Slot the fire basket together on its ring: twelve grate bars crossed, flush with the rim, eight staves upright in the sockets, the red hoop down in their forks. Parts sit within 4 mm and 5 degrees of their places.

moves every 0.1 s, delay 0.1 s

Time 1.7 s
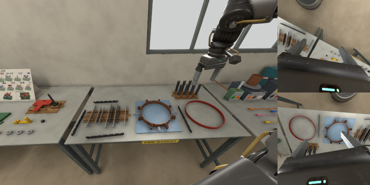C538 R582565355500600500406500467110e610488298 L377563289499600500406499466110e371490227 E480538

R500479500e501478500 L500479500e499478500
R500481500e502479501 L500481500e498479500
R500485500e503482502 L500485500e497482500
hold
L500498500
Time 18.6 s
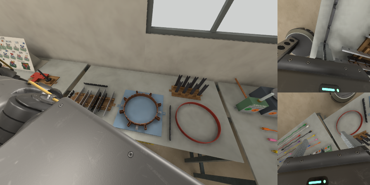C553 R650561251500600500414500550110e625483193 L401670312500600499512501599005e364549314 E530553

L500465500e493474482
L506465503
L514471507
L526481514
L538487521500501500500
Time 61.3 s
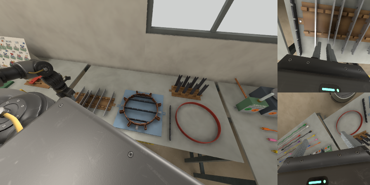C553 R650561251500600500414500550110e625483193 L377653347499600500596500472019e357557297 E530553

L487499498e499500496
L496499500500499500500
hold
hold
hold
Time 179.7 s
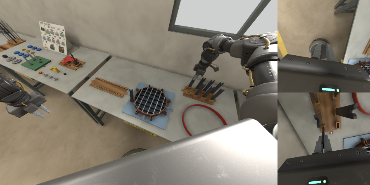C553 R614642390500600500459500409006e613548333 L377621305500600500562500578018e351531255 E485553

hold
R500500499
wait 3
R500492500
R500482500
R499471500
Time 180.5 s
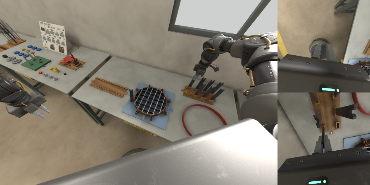C553 R614642390500600500459500409006e613548333 L377621305500600500562500578018e351531255 E485553

R496466497500499500500
R488468493500496500500
R477474488500493500500
R464484482500490500500
R453491476500487500500
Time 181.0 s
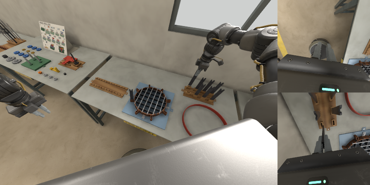C553 R608627387500600500465500406006e617538329 L377621305500600500562500578018e351531255 E485553

R446496472500485500500
R444498470500484500500
R444499471500483501500
R444500471499483501500e489495507
R444500471499484501500e482493511
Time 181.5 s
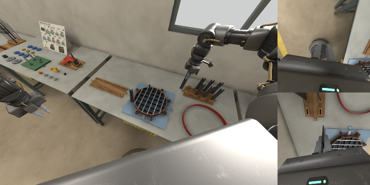C553 R585626375500600501487501401006e618537328 L377621305500600500562500578018e351531255 E485553

R444500471499484500500
R444499472500484500500
R444499471500484500500
R444499471500484501500
R445500471499484501500e462495517
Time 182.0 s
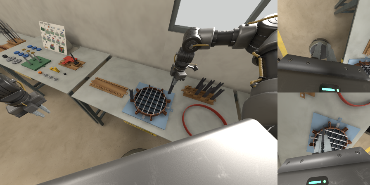C553 R558626362500600501514500401006e608535335 L377621305500600500562500578018e351531255 E485553

R444500471499484500500
R444499471500484500500
R444499471500484500500
R445499471500484501500
R445500471500484500500e443496510
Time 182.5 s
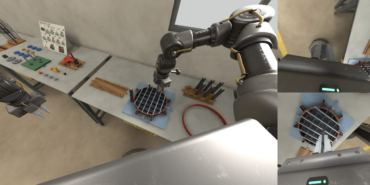C553 R531625348500600500540500408006e587533343 L377621305500600500562500578018e351531255 E485553

R446500471500484500500
R447500472500484500500
R450501474499486500500
R460505479500488501500
R471509485500491501500
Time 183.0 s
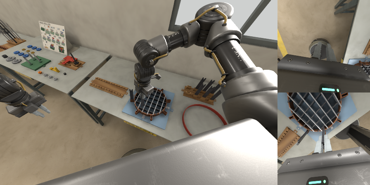C553 R505626334500600500563500422006e559533346 L377621305500600500562500578018e351531255 E485553

R485512492
R494512497
R500509499500500500500
hold
R500500500
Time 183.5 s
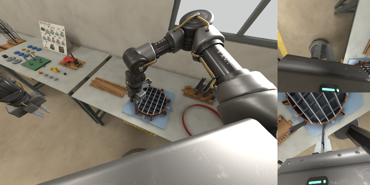C553 R497631330500600500569500428006e550537346 L377621305500600500562500578018e351531255 E485553

hold
hold
hold
R501502500
R502505500
R501506500
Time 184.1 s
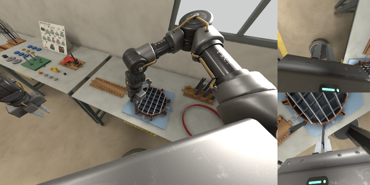C553 R497632330500600500569500428006e550538346 L377621305500600500562500578018e351531255 E485553

R501505500
R502503499e500499500
R503502497
R505501495
R505502495
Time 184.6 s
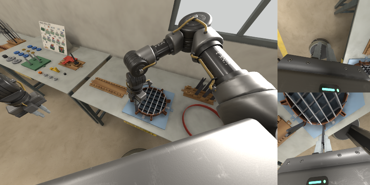C553 R498634330499600501569501427006e551539346 L377621305500600500562500578018e351531255 E485553

R501503499
R499504502
R498503502
hold
hold
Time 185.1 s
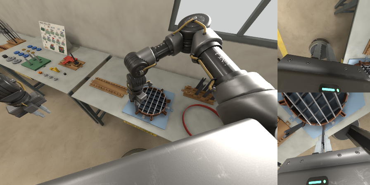C553 R498635330500600500569500428006e550540346 L377621305500600500562500578018e351531255 E485553

hold
R500506500
R500513500
R500517500
R500515500
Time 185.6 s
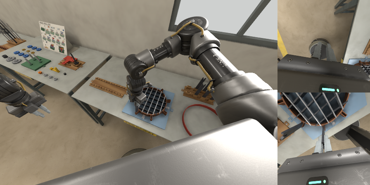C553 R498640330500600500569500428006e549543347 L377621305500600500562500578018e351531255 E485553

R500509500
hold
hold
R500501499500500500518
hold
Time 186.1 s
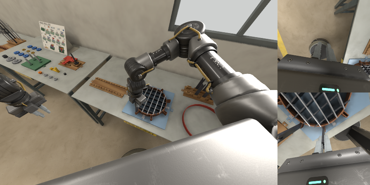C553 R498642330500600500569500427006e549545347 L377621305500600500562500578018e351531255 E485553

hold
hold
hold
hold
hold
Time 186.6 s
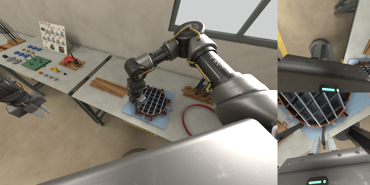C553 R498642330500600500569500427024e549545347 L377621305500600500562500578018e351531255 E485553

hold
hold
hold
R500492500
R500483500
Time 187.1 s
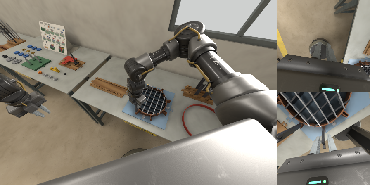C553 R498642330500600500569500427024e549545347 L377621305500600500562500578018e351531255 E485553

R500472500
R501467500
R505469502500501500500
R511476504500503500500e514478498
R524484507499507500500
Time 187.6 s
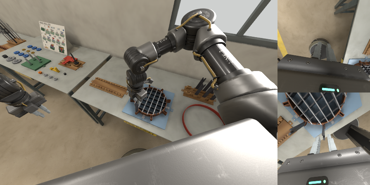C553 R499629330500600500568500427024e552536346 L377621305500600500562500578018e351531255 E485553

R537489511499510500500
R549495515500513500500
R555499517500515500500
R558501518500516500500
R557502518500516500500e559500489
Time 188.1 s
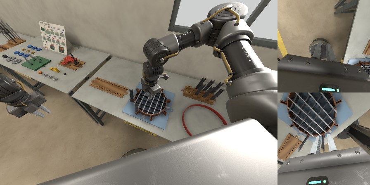C553 R519625336499600500553500415024e571532345 L377621305500600500562500578018e351531255 E485553

R557502518500515499500
R556502518500515499500
R557501518500516500500
R558502518500516500500
R557502517500516500500
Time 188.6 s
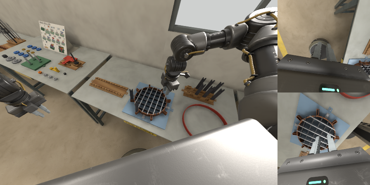C553 R547626345499600500528500404024e600534338 L377621305500600500562500578018e351531255 E485553

R557502518500516499500e544505475
R556501518500515499500e538503475
R556501518500515499500e537505474
R557502517500516500500e533507474
R557502518500516500500e528506476
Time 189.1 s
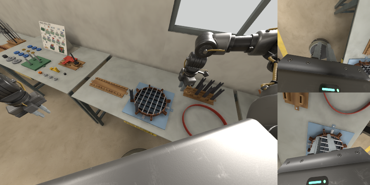C553 R575627354500600499502499400024e622537326 L377621305500600500562500578018e351531255 E485553

R557502518500516500500e525505477
R557502518501515499500
R556501518501516499500
R555501517500515499500
R552502516500514500500
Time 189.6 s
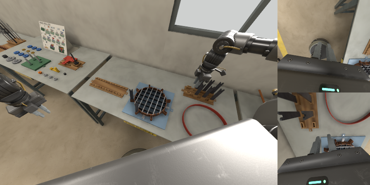C553 R602628362499600500476500403024e633540315 L377621305500600500562500578018e351531255 E485553

R546502514500513499500
R535501511500510499500
R523500508500507499500
R511500504
hold
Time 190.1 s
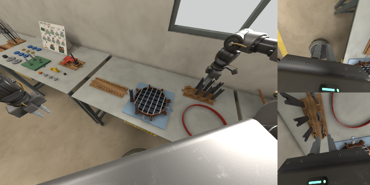C553 R620628368499600499459499409024e635542312 L377621305500600500562500578018e350531255 E485553

hold
hold
hold
R500508501e499498501
R500517501501500500500e499504502
R500526500e498507503
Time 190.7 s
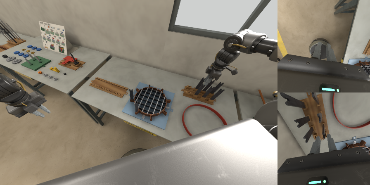C553 R621630368500600499459499409024e635542313 L377621305500600500562500578018e351531255 E485553

R500530500e499511503
R500527499
R499519500
R500510500
hold
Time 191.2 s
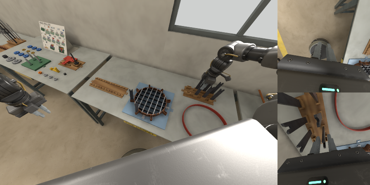C553 R620642368500600500459500409024e634547314 L377621305500600500562500578018e350531255 E485553

hold
R500500500500500500476
R500500500
hold
hold
hold
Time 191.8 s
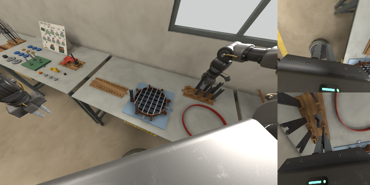C553 R621643368500600500459500409006e634547315 L377621305500600500562500578018e351531255 E485553

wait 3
R500491500
R500481500
R498470500
R494465500
R484467502500501500500
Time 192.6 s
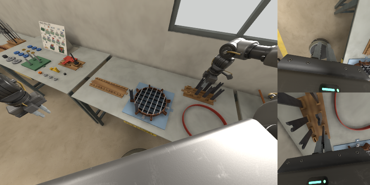C553 R620637368500600500459500409006e635545313 L377621305500600500562500578018e350531255 E485553

R471475503500503500500
R455485505500504500500
R444492506500505500500e478491522
R439497507499505500500e473492526
R438499507500506500500e470494527
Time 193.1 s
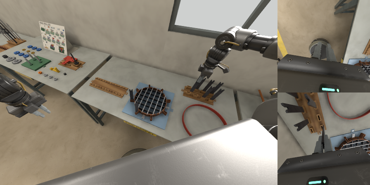C553 R605626370500600500455500411006e630540318 L377621305500600500562500578018e350531255 E485553

R438500506500506500500e465491528
R437499506500506501500e463490527
R439498506500506501500e460490526
R437499507500506501500
R438500507500505500500
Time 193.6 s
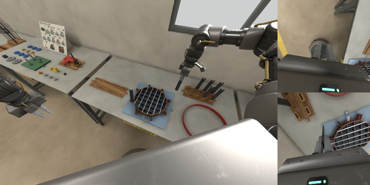C553 R574626373500600500446500416006e613536331 L377621305500600500562500578018e351531255 E485553

R438499507500505500500
R438499507500506500500
R438499506500506500500
R438499506500506500500e446502516
R438499506500506500500e446500512
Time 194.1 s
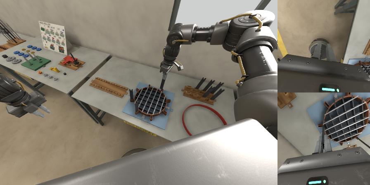C553 R544626377500600500438500421006e590536342 L377621305500600500562500578018e351531255 E485553

R438499507501506501500e442497509
R438500507501505501500e440495505
R441500507501505500500e440499502
R445501506500505500500e442504499
R453504504500505500500
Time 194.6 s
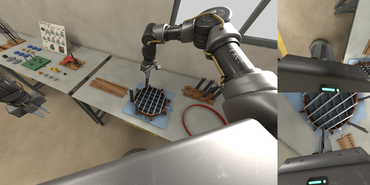C553 R514626380500600500431500428006e561536346 L377621305500600500562500578018e351531255 E485553

R465508504
R481512502
R493513501
R500510500500501501500
hold
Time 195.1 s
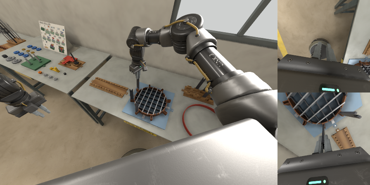C553 R499630382500600500428500431006e545541345 L377621305500600500562500578018e351531255 E485553

hold
hold
hold
hold
R501502500
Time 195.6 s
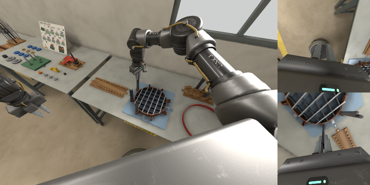C553 R499632382499600500427499431006e545541346 L377621305500600500562500578018e351531255 E485553

R502505499
R502506499
R500505499
R498503498
R496501497
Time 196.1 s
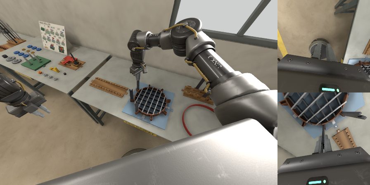C553 R500634382500600500427500431006e545543346 L377621305500600500562500578018e351531255 E485553

R495501495
R496501496
R499502499
R502503501
R502503502499500501500
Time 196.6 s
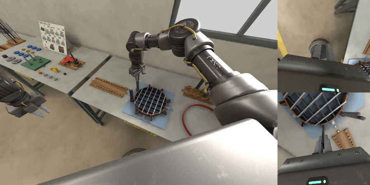C553 R499635381501600501427501431006e544543346 L377621305500600500562500578018e351531255 E485553

hold
hold
hold
R501506499
R501512499
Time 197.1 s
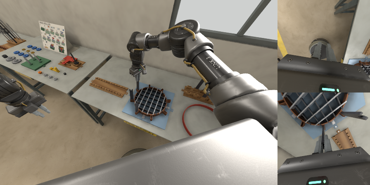C553 R499636381500600500427500431006e544545346 L377621305500600500562500578018e351531255 E485553

R501517500
R500515500
R500509500
hold
hold
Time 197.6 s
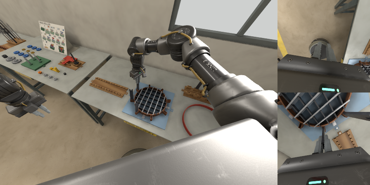C553 R499642381500600500427500431006e544549346 L377621305500600500562500578018e351531255 E485553

R500501499500500500518
hold
R500500500
hold
hold
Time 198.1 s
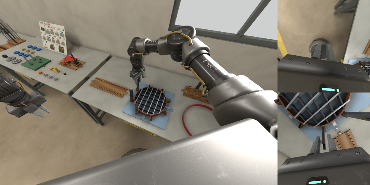C553 R499642381500600500427500431024e544549346 L377621305500600500562500578018e351531255 E485553

hold
R500492500
R500483500
R500472500
R502467499e504475499
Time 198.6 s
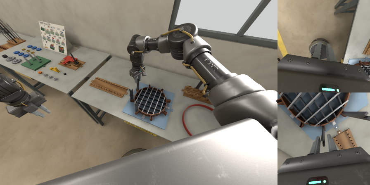C553 R499638381500600500427500431024e544547346 L377621305500600500562500578018e351531255 E485553

R506468500
R513475500500499500500
R527483501500497500500
R541489502500496500500
R552495502500496500500
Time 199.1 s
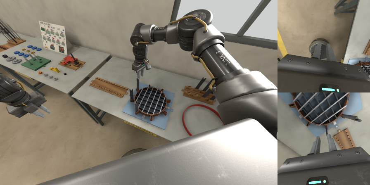C553 R506626382500600501429501430024e551537346 L377621305500600500562500578018e351531255 E485553

R557499501499495500500
R559501501500495500500e550494497
R560502501500495500500e550493494
R559502500500495500500
R559501501500495499500
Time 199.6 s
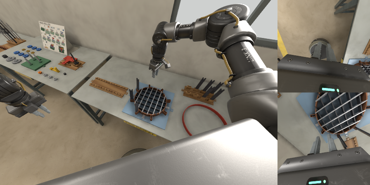C553 R534625382500600501435500424024e575534345 L377621305500600500562500578018e351531255 E485553

R559501501500494499500
R560502501499495500500
R559502501499495500500
R559501502500495500500e538498484
R559501502500495499500e534498484
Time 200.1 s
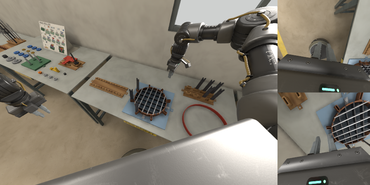C553 R565626383500600500443500418024e600534338 L377621305500600500562500578018e351531255 E485553

R559501501500495500500e532500484
R559502501500495500500e531505484
R559502501500495500500e530509484
R560502501500495499500e526508485
R559502501500495499500e521503486
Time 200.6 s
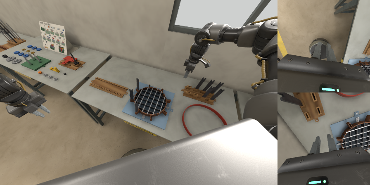C553 R591627383500600500449500414024e613535332 L377621305500600500562500578018e351531255 E485553

R559501501500495499500e518503487
R558501501500495500500e516508489
R553501502500495500500e512509492
R547502501500496500500
R536501501500497499500
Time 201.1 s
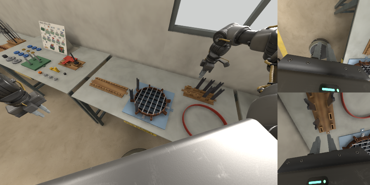C553 R621628384500600500457500410024e622539326 L377621305500600500562500578018e350531255 E485553

R525500501501498499500
R511499501
R504500500
hold
hold
hold
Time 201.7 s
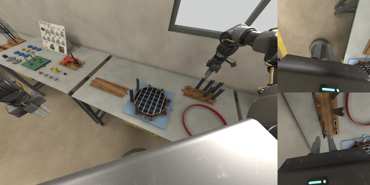C553 R628628384500600501459501409024e623539325 L377621305500600500562500578018e351531255 E485553

R500508500
R500516500499500500500e498515504
R500526500e498519505
R500531500
R501528500
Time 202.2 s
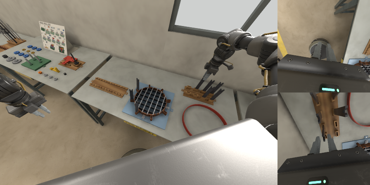C553 R628635384500600500459500409024e622544326 L377621305500600500562500578018e351531255 E485553

R500520500e499516502
R500510499
hold
R500499500
R500499500500500501476
